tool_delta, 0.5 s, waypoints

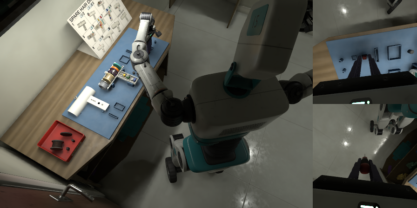R 597 801 713, 0 100 0, -100 0 1, 29. L -54 1052 899, 0 100 0, -46 1 -89, 26. Base. Camera 1091, 0 90 44, 100 0 0

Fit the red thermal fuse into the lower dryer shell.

R500500500500500500471 L500499493500500500474 B500500500
